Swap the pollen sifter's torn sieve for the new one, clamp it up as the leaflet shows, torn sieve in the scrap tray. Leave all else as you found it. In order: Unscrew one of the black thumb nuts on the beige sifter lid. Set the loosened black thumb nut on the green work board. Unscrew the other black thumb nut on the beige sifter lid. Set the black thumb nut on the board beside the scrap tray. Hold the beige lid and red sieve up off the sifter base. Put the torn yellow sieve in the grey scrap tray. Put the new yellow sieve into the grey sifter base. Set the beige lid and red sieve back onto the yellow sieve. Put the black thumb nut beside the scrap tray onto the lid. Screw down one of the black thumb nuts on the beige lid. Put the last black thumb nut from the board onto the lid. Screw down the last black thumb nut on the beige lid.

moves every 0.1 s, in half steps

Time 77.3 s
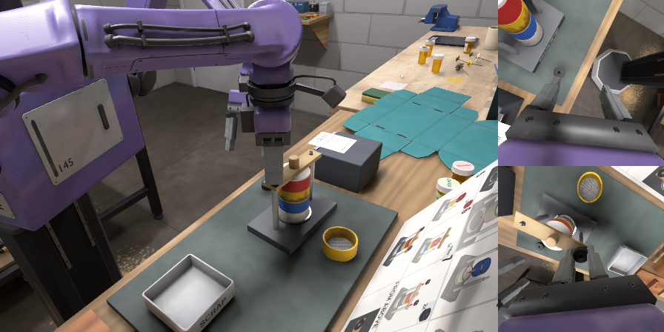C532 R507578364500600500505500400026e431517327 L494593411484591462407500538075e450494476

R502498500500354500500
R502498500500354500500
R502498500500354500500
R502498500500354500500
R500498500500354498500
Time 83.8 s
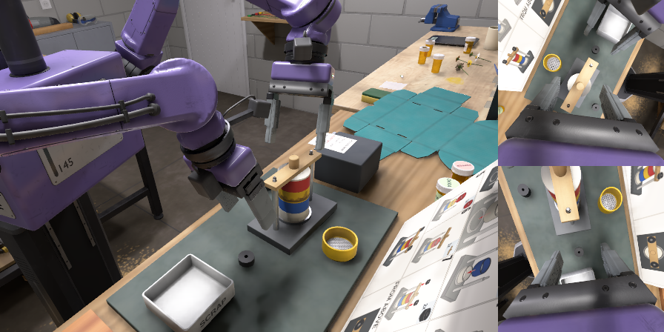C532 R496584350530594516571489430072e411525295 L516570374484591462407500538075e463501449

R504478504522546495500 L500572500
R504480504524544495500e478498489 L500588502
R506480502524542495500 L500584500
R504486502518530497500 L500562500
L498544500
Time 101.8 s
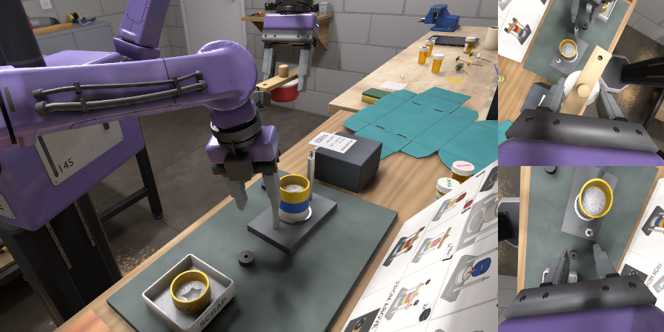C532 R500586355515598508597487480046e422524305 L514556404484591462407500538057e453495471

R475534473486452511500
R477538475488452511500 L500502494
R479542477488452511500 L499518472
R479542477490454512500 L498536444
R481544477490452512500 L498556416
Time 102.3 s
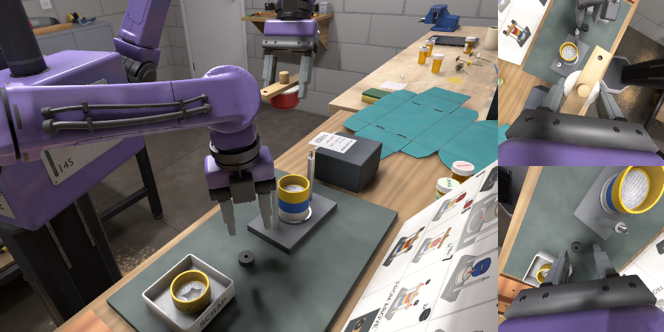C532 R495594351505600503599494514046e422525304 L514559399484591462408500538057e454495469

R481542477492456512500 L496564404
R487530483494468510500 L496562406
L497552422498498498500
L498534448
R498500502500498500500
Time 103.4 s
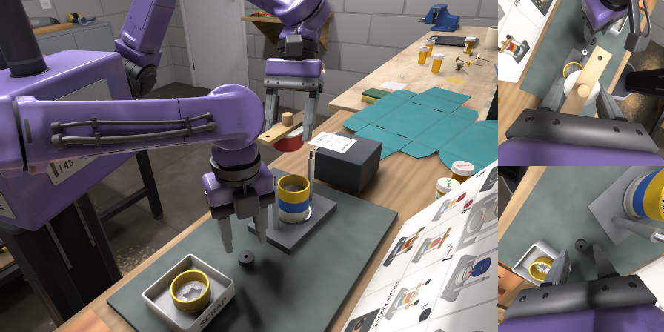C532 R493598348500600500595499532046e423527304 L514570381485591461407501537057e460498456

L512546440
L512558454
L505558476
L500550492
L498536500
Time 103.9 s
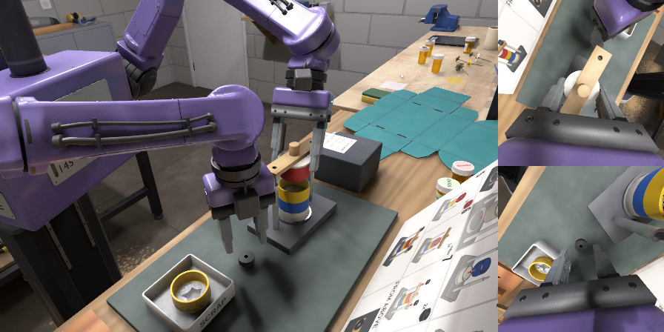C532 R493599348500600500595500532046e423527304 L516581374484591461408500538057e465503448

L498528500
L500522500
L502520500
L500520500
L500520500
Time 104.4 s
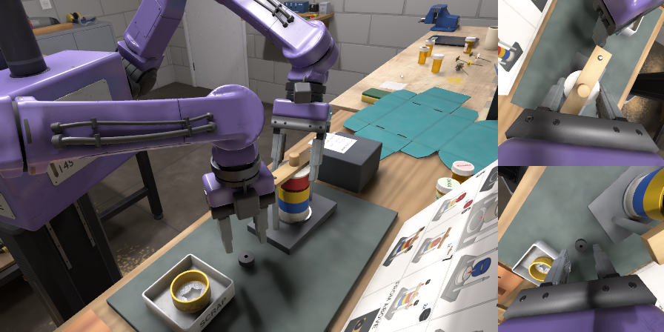C532 R493599348500600500595499532046e423527304 L516586374484591461408500538057e467505448

hold
L500508500
hold
hold
R502524500 L500504500500500500518
R502546500
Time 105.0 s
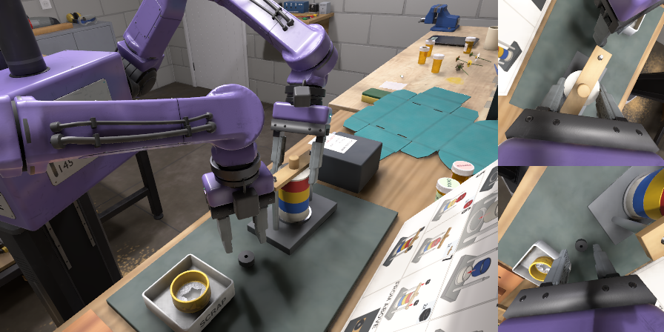C532 R493599348501600500595499532046e423527304 L516587374484591461408500538062e467505447

R502558500 L500502500
R500552500 L500494500
R498538500 L498468500
R498528500 L498440504
L493414516502502498500
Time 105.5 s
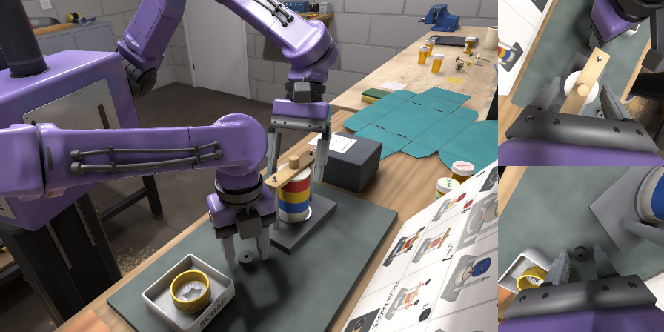C532 R493608348500600500595500532046e425531303 L516584374484591461407500538075e466504448

R500508500500500500473 L487406533506506494500
L475434563514514489500
L464472589521520485500e448458544
L458518604525524483500
L460542600525524483500
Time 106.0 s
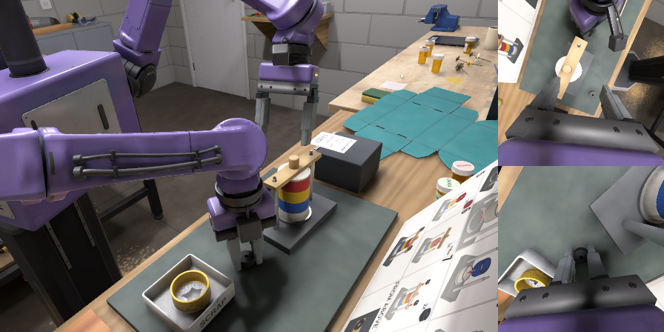C532 R493610348500600500595500532026e426532303 L511573386488595471411503546075e457496455

L471542573519518487500
L484526541
hold
L498504504502502500500
hold
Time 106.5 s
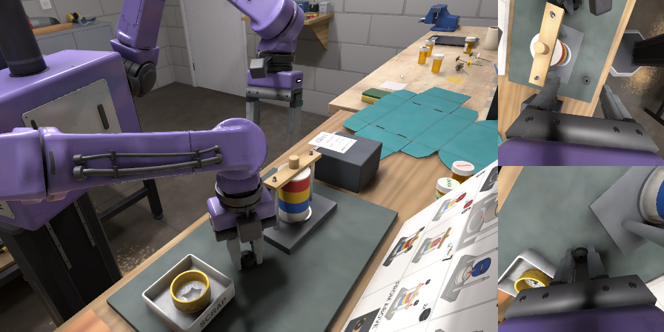C532 R493610348500600500595500532026e426532303 L507578395492597479415504553075e452494458

hold
R500478502500496500500 L487522531508508496471
R502454502500492500500 L475544563516516491500
R506420506500480500500 L464564591525524487500
R507400512500470502500 L460566598525526485500
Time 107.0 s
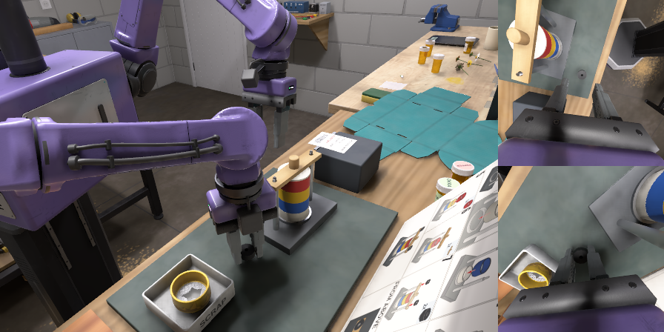C532 R494604348500600500593500536026e425529304 L504583403494599486419503559046e450492459

R511388516500462500500 L462560591525524487500
R513388519500458500500 L469550575520520491500
R519394523500456500500 L480534549514512495500
R527404531500454500500
R538418544500454500500
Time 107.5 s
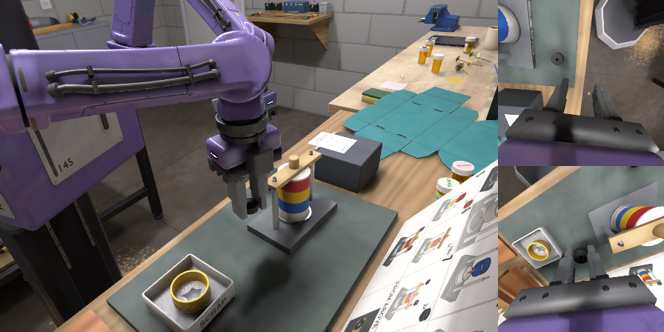C532 R496584352500600501581499558026e424521310 L499593416499600499428500569046e444490459

R550432556500456500500
R553446562500458500500
R550458558500464500500
R534474541500476500500
hold
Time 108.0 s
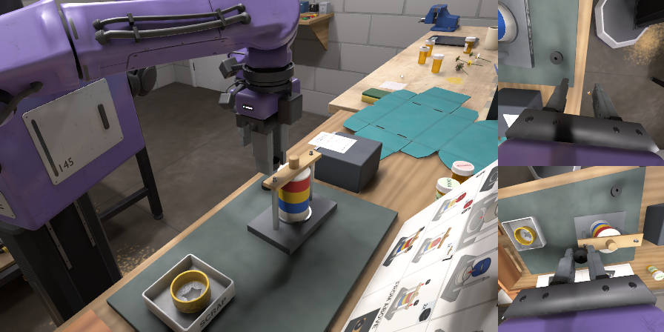C532 R506571363499600500560500580026e432519324 L499593417500600500428500569046e444490459

R506496506500496498500
hold
hold
hold
R500518500
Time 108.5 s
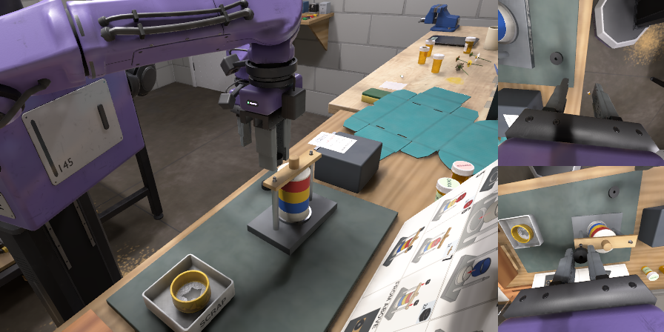C532 R507571364500600501559499581026e432519325 L498593416500600500428500569046e444490459

R500534500
R500542500
R500536500
R500526500
R500516500
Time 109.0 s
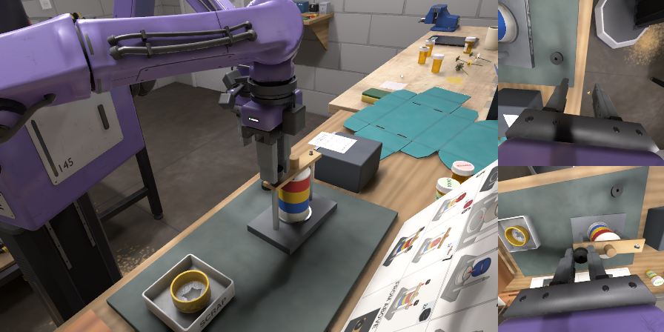C532 R507577364500600501559499581026e433522324 L499593416499600500428500569046e444490459

R498510500
hold
hold
hold
R500504500500542500500
R500504500500586500500
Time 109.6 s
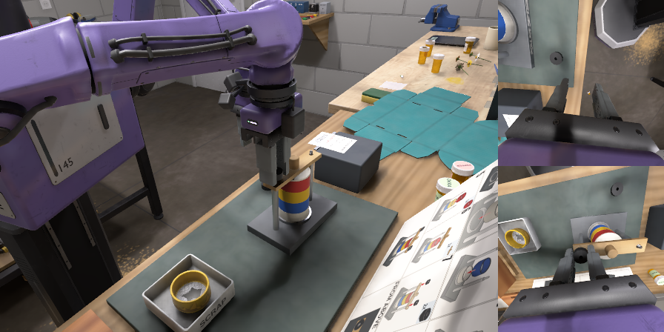C532 R507578364500600500566500575026e433522323 L498593417500600500428500569046e444490459

R500504500500624500500e498494506
R500504500500636500500
R500504500500640500500
R500504500500640500500
R500504500500640500500
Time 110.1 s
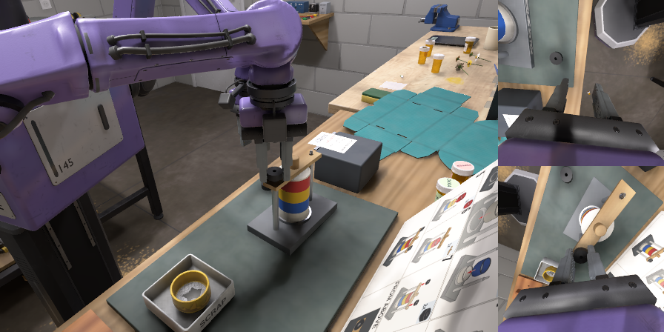C532 R507578364500600500600500493026e432521324 L498593417500600500428500569046e444491459

R500504500500640500500
R500504500502642502500
R500504500502642502500
R500504500502642502500
R500504500500640500500e498492506
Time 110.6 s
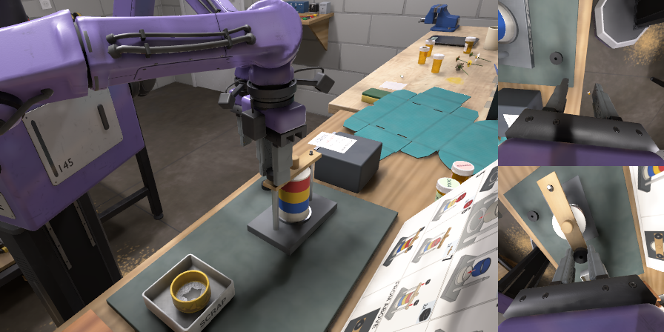C532 R507578364500600500550500413026e432521325 L498593417500600500428500569046e444490459

R500504500500640502500
R500504500500642502500
R500504500502642502500
R500502500502642500500
R500502500502640500500
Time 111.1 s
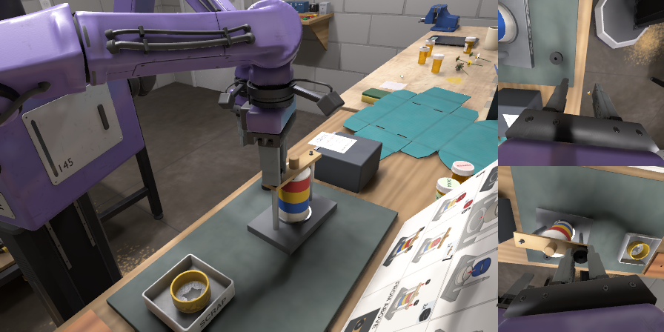C532 R507578364500600500457500410026e432519326 L498593417500600500428500569046e444490459

R500502500502640500500e498490508
R500502500502640500500
R500502500502642502500
R500502500502640502500
R500502500502640502500
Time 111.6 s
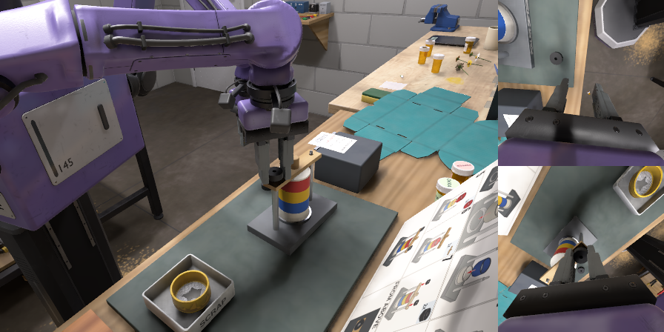C532 R507578364500600500401500485026e431517327 L498593417500600500428500569046e444490459

R500502500500640500500
R500502500500640502500
R500502500500640502500
R500502500500640502500e495488516
R500502500500640500500
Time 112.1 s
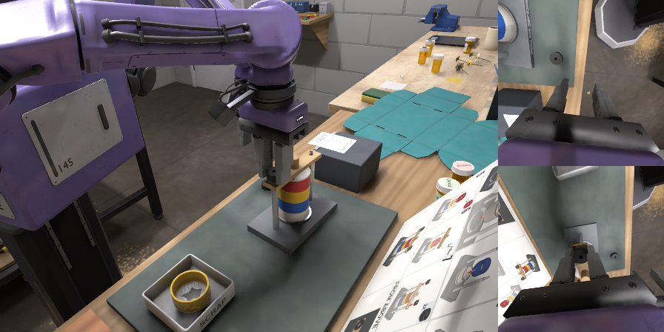C532 R507578364500600500432500573026e431516329 L498593416500600500428500569046e444490459

R500502500502632500500
R500502500502596500500
R500502500500554500500
hold
hold
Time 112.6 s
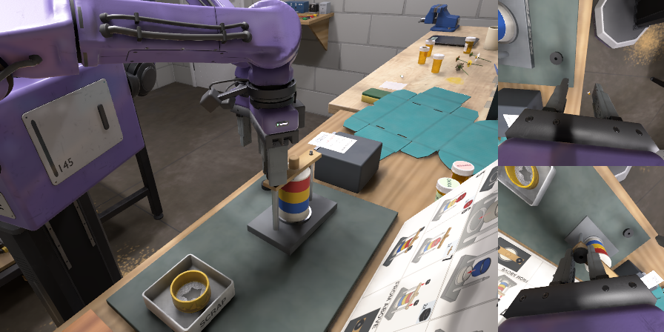C532 R507578364501600500477500597026e430514331 L498593416500600500428500569046e444490459

hold
hold
R500502500502500500510
R500502500502500500509
hold
hold
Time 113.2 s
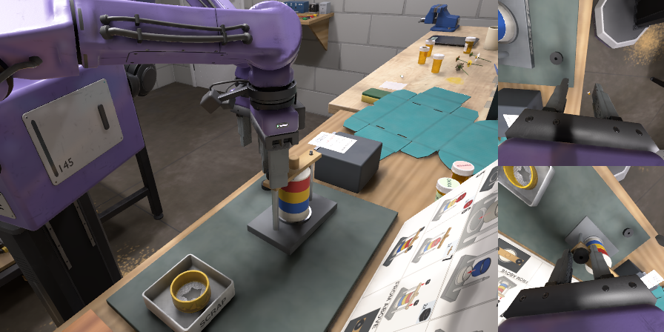C532 R507579364500600501478499597035e430514331 L499593416499600500428500569046e444490459

R500498500500474500500
R500498500498432500500
R500500500498388500500
R500500500500364500500
R500500500500354500500
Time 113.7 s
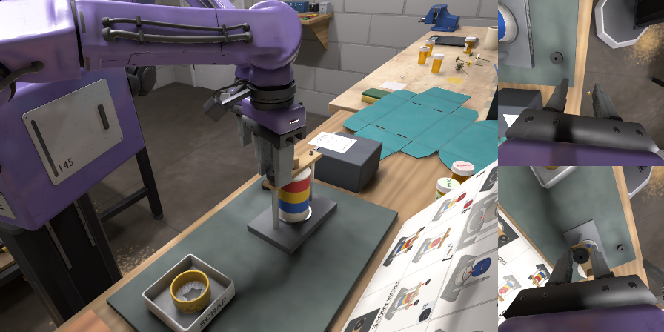C532 R507578364500600500435500576035e430515329 L498593417500600500428500569046e444490459

R500498500500352500500
R500500500500352500500
R500500500500352498500
R500500500500352498500
R500500500500352498500e500502496
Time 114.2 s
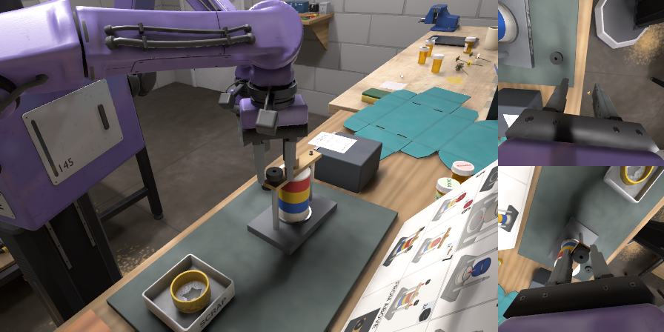C532 R507578364500600501401500484035e431518327 L498593417499600500428500569046e444490459

R500500500498352500500
R500500500498352500500
R500500500500352500500
R500500500500352500500
R500498498500352500500
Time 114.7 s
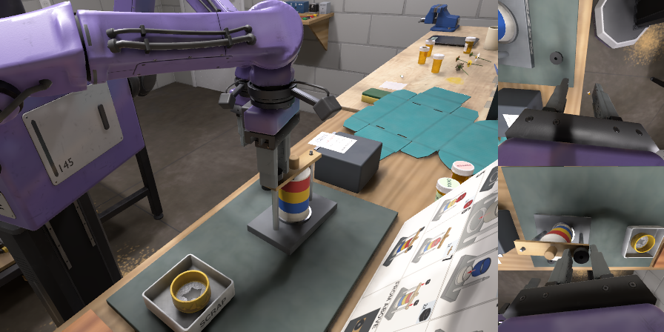C532 R507578364500600500453500412035e432519326 L498593417499600500428500569046e444490459

R500498500500352500500
R500500500500352500500
R500500502500352500500
R500500500500352500500
R498500500500352500500
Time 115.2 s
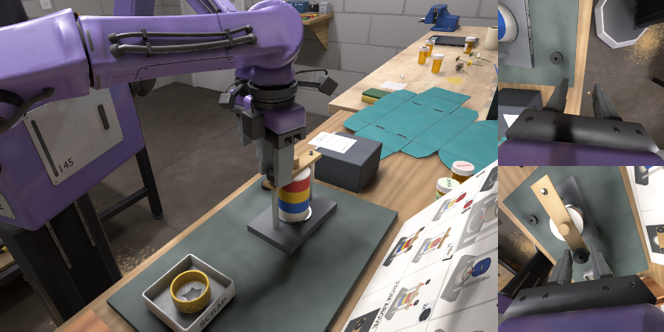C532 R507578364500600500560500420035e433520325 L498593417499600500428500569046e444490459

R500500500500352500500
R500500500500352500500
R500500500500352500500
R500498500500352500500
R500498500500352500500
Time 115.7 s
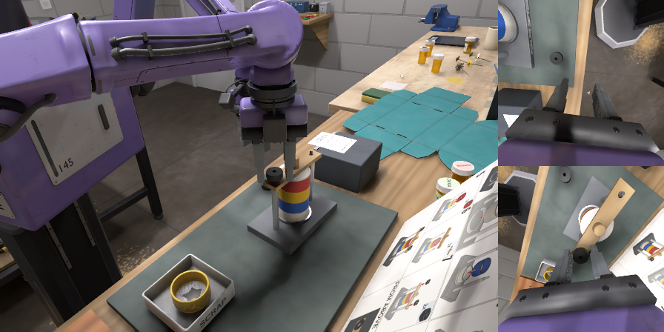C532 R507578364500600500599500510035e433522324 L498593417499600500428500569046e444490459

R500498500500352500500
R500500500500352500500e500498500
R500500500500352500500
R500500500500376500500
R498500500500420500500
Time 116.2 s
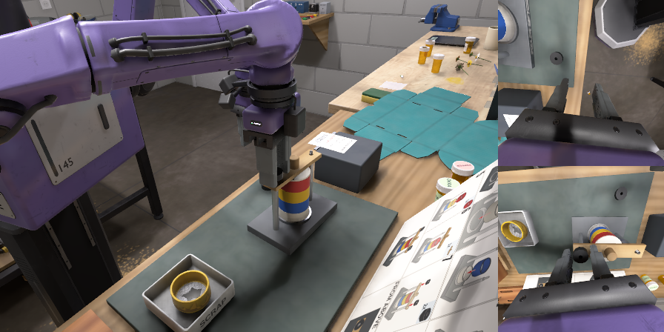C532 R507578364500600500544500590035e433522324 L498593416500600500428500569046e444490459

hold
hold
R500500500500498500484
hold
hold
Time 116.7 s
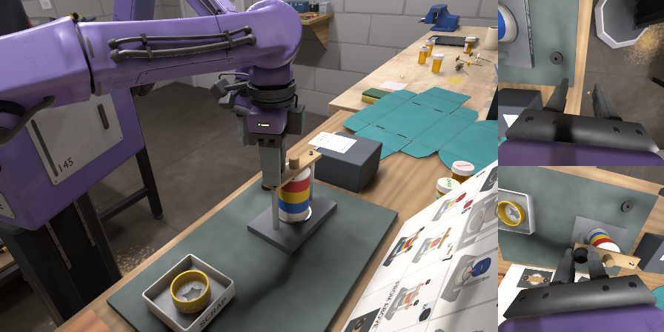C532 R507578364500600500529500596026e433522323 L498593416499600500428500569046e444490459

hold
R500500500500524500500
R500500500500568500492
R500500500500612500500
R500500500500638500500
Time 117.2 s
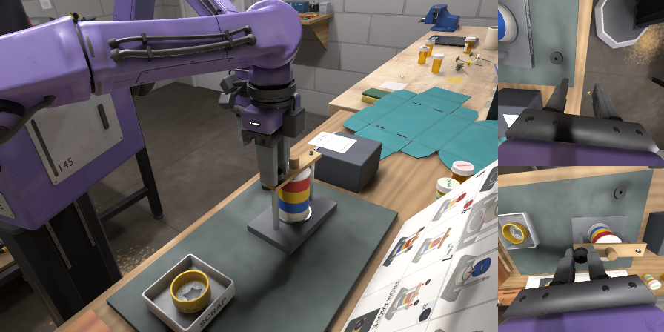C532 R507578364500600500562500578026e433522324 L498593416500600500428500569046e444490459

R500500500500646500500
R500500500500648500500
R500500500500650500500
R500500500500650500500e498492508
R500500500500650500500
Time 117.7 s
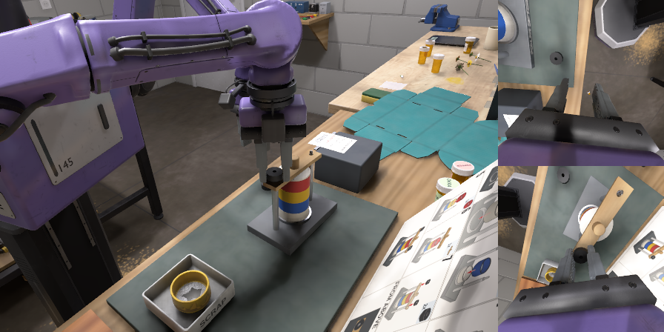C532 R507578364500600500599500487026e433521324 L498593416499600500428500569046e444490459

R500500500500650500500
R500500500502650500500
R500500500502650500500
R500500500502648500500
R500500500502648500500
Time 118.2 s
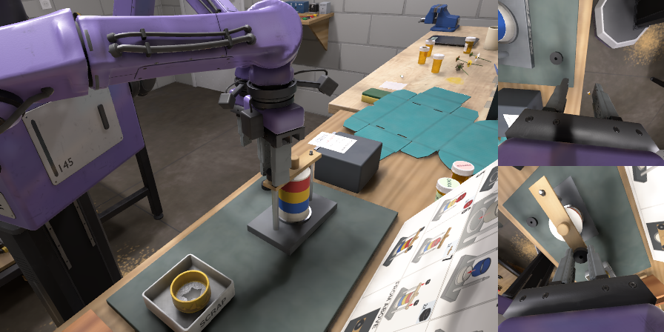C532 R507578364500600500539500408026e432520325 L498593417500600500428500569046e444490459

R500500500500648500500e498492508
R500500500500650500500
R500500500500650500500
R500500500502650500500
R500500500500650500500
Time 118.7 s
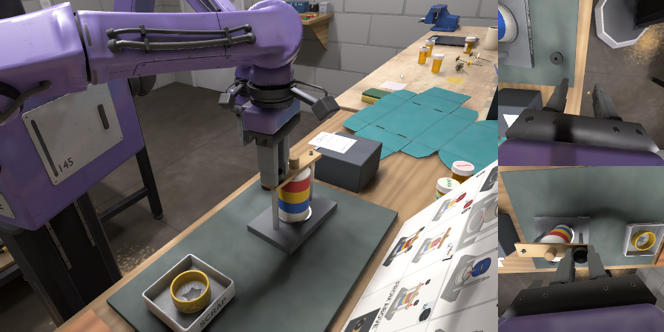C532 R507578364500600500449500414026e432519326 L498593417500600500428500569046e444490459

R500500500500650500500e496492508
R500500500500650500500
R500500500500648500500
R500500500500648500500
R500500500500648500500e494488512
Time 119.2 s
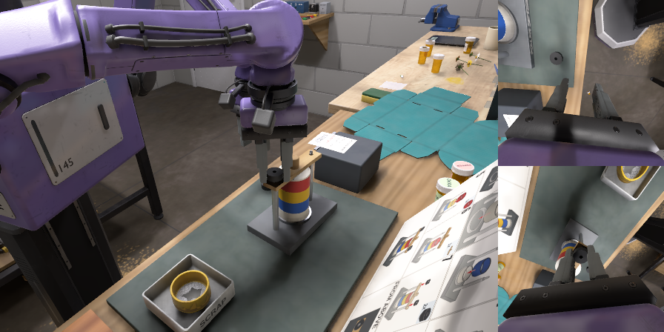C532 R507578364500600500400500510026e431517328 L498593417499600500428500569046e444490459

R500500500500650498500
R500500500500650500500
R500500500500650500500
R500500500500650500500
R500500500500624500500
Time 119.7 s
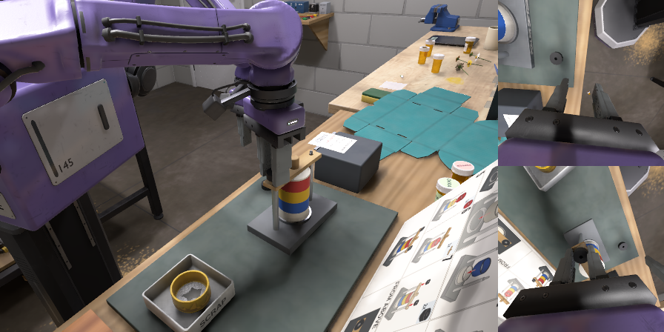C532 R507578364500600500458500591026e430515330 L498593416500600500428500569046e444490459

R500500500500580500500
hold
R500500500500512500500
hold
hold
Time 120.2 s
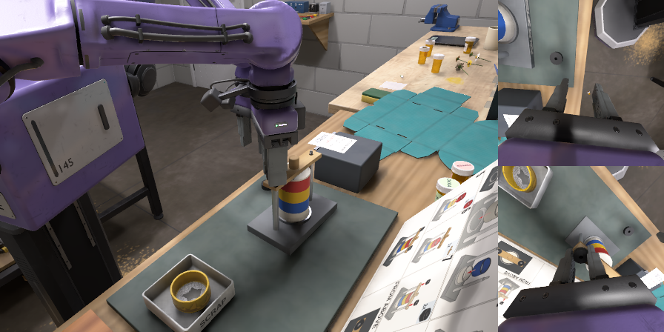C532 R507578364500600500481500598026e430515331 L498593417500600500428500569046e444490459

R500500500500500500510
R500500500500500500509
hold
hold
R500500500500492500500
R500500500500454500500
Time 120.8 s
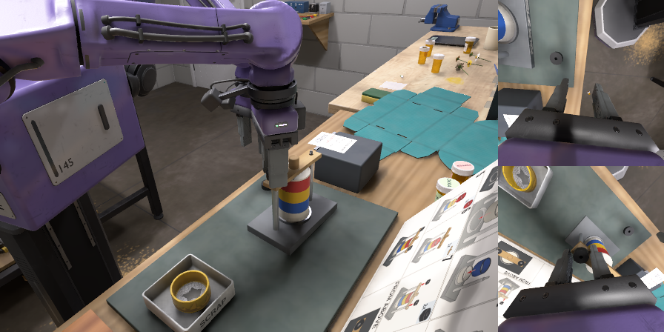C532 R507578364500600500481500598035e430515331 L498593416499600500428500569046e444490459

R500500500500410500500
R500500500500374500500
R500500500500358500500
R500500500500354500500
R500500500500352500500
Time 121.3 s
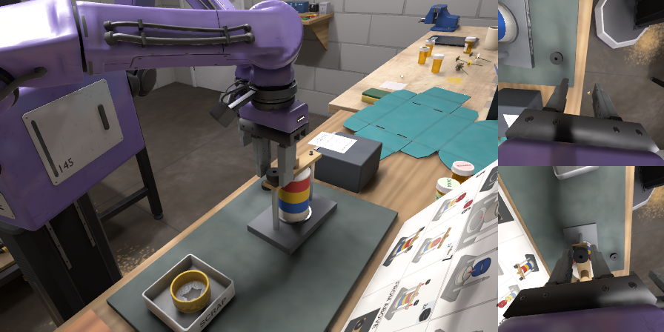C532 R507578364500600500418500557035e431517329 L498593416499600500428500569046e444490459

R500500500500352500500
R500500500500352498500e500504494
R500500500500352498500
R500500500500352498500
R500500500500352500500
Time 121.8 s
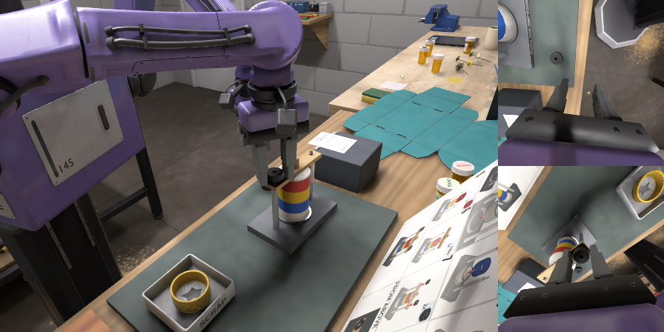C532 R507578364500600500409500459035e431518327 L498593417499600500428500569046e444491459

R500500500500352500500
R500500498500352500500
R500498500500352500500
R498500500500352500500
R500500500500352500500
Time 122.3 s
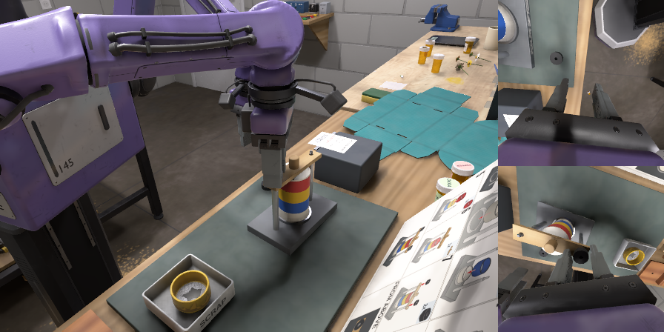C532 R507578364500600500488500401035e432520326 L498593416500600500428500569046e444491459

R500500500500352500500
R500500500500352498500
R500500500500352500500
R498500500500352500500e500500498
R500500500500352500500
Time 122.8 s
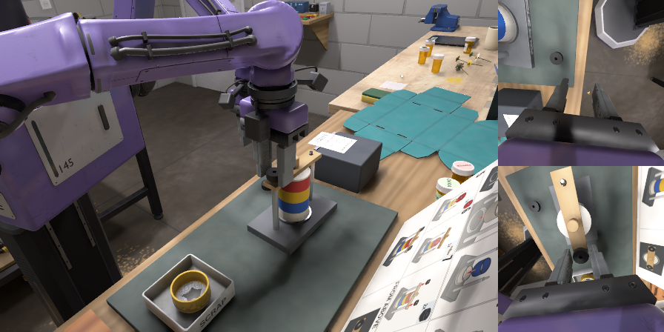C532 R507578364500600500579500439035e433521325 L498593416500600500428500569046e444491459

R500500500500352500500
R500500500500352500500
R500500500500352500500
R500500500500352500500
R500498500500352500500
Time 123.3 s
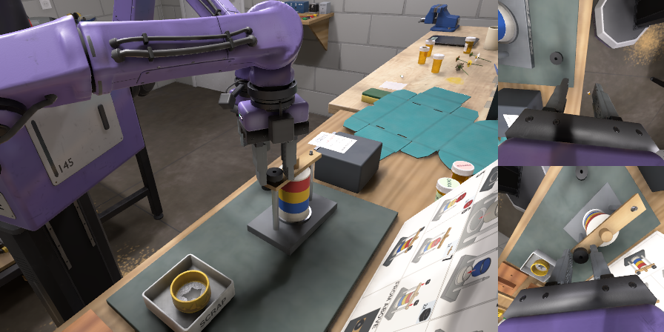C532 R507579364500600500593500536035e433522324 L498593416499600500428500569046e444490459

R500498500500352500500
R500500500500360500500
R500500500500398500500
R500500500500442500500
hold
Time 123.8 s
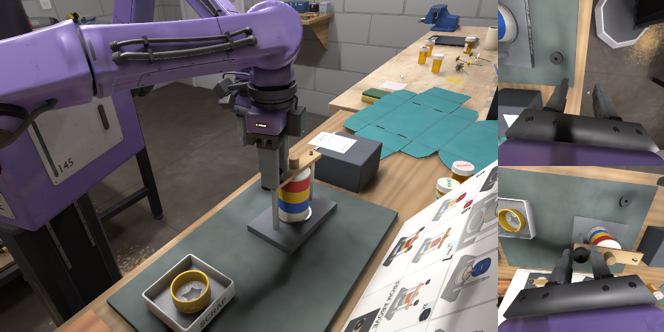C532 R507578364500600500536500593035e433523323 L498593416499600500428500569046e444490459

R498500500500494500484
hold
hold
hold
R498500500500508500492
R498500500500546500500
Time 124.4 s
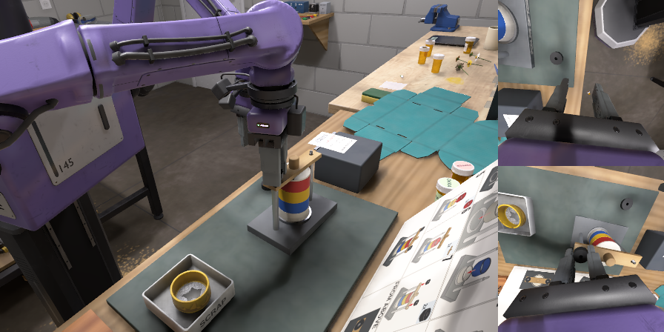C532 R507578364500600500534500594026e433523323 L499593417499600500428500569046e444490459

R498500500500590500500
R498500500500626500500e498492506
R500500500500642500500
R500500500500648500500
R500500502500648500500
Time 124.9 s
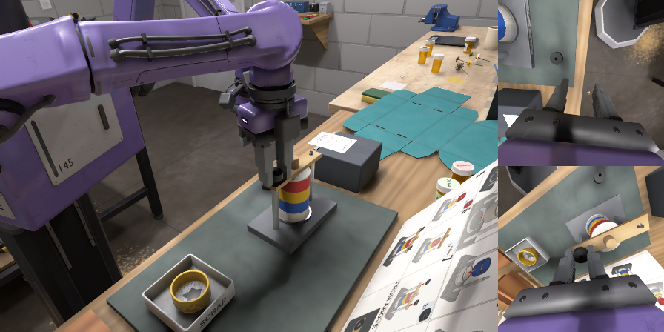C532 R507578364500600500590500544026e433522324 L498593416500600500428500569046e444490459

R500500502500648500500
R500500502500648500500
R500500502502648500500
R500500502502648500500
R500500502502648500500e498492506
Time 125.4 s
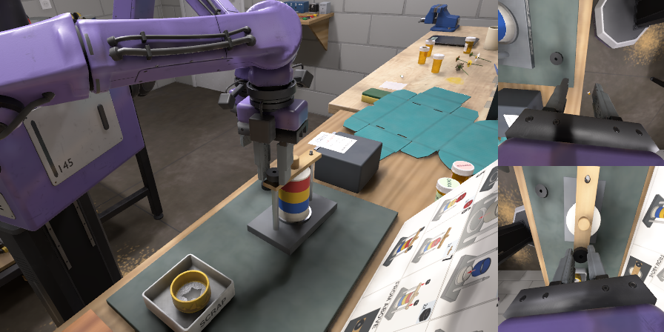C532 R507578364500600500584499446026e433521324 L498593416500600500428500569046e444490459

R502500500502648500500
R502500500502650500500
R502500500500650500500
R502500500500648500500
R502500500500648500500
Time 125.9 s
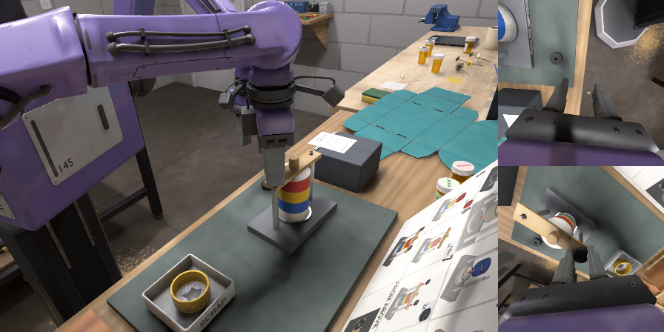C532 R506578364500600500496500400026e432520326 L498593416500600500428500569046e444490459

R502500500500648500500
R502500500500648500500
R502502500500648500500e496490508
R502502498500648498500
R502502498500650498500
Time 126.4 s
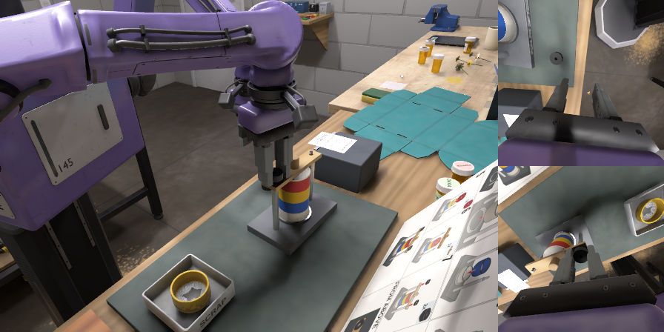C532 R507579364500600500413500451026e432518327 L498593417500600500428500569046e444490459

R502502498500650500500
R500502498500648500500
R500502498500648500500
R500502498500648500500
R500502498500648500500
